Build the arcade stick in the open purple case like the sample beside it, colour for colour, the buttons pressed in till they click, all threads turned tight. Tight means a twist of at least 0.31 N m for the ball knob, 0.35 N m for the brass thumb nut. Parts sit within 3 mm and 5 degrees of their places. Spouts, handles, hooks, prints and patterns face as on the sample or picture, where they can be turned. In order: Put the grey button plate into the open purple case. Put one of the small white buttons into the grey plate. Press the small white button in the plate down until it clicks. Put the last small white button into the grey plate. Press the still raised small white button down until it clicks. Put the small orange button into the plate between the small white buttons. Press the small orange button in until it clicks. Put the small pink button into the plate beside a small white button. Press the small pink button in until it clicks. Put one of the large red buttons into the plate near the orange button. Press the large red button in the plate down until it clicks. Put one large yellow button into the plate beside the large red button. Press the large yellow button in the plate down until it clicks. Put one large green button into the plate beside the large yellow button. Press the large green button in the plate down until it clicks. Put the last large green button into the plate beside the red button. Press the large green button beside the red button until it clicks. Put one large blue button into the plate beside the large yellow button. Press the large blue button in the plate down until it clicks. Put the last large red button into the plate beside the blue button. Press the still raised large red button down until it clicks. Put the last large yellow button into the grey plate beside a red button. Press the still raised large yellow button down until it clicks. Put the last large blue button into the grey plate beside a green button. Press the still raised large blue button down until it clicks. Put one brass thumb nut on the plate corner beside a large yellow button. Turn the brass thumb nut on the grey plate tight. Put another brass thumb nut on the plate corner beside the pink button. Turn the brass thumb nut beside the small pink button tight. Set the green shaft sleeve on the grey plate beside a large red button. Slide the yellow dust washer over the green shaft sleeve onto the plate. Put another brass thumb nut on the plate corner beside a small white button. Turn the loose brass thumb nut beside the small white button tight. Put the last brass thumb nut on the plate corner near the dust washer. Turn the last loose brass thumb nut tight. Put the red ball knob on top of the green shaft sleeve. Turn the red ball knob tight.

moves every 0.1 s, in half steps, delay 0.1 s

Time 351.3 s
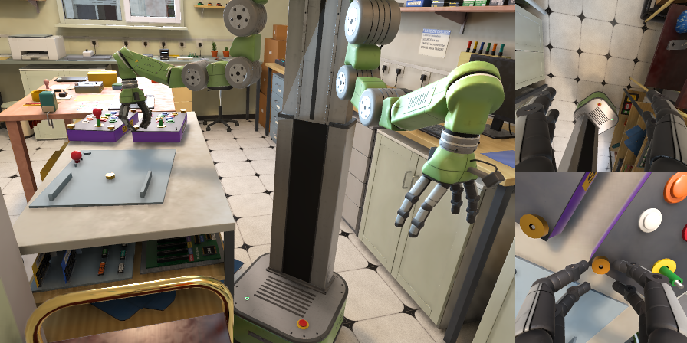C524 R383606586510599490573499569034t519475646i518525646m482525647r482475647e449551567 L590590397500600500407500463126t518574647i518426647m482426647r482574647e580552469

R503498503500490500500t500511500i500489500
R502498501t500511496i500482493m500482493r500518493
R502500501t500526485i500460476m500463476r500536477
Rt500539472i500447455m500453458r500546459
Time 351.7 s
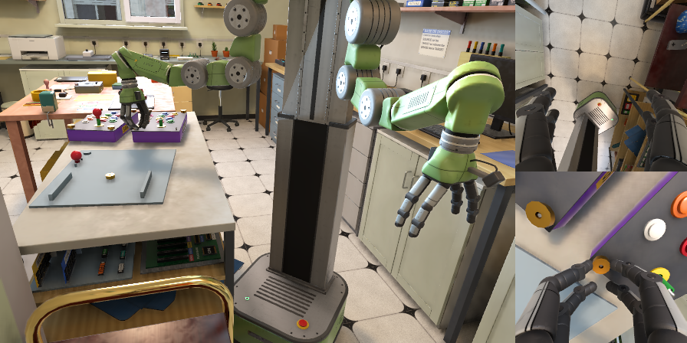C524 R383606586511599492564499577021t519482647i518519647m482512646r482488646e449550567 L590590397500600500407500463126t518574647i518426647m482426647r482574647e580552469

Rt500538474i500449458m500462466r500538467
R498496499499528502500t500539473i500447455m500461465r500539466
R493496495499574502500t499538473i500447454m500461465r500539466
R489496495500608500500
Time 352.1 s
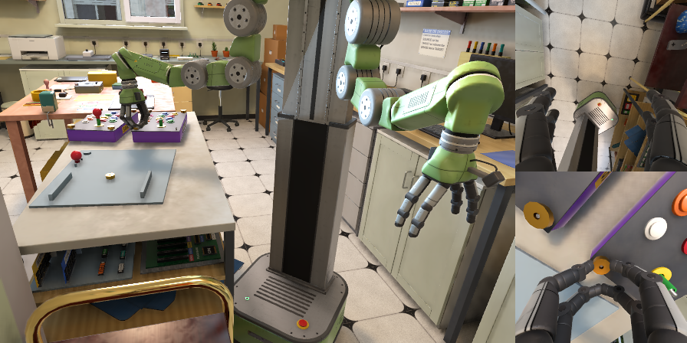C524 R383606586510599491569499572018t519484645i518518646m482504640r482495640e449551567 L590590397500600500407500463126t518574647i518426647m482426647r482574647e580552469

R486496496500618500500
R486496498499618502500
R487496501501618503500
R487496505500620500500
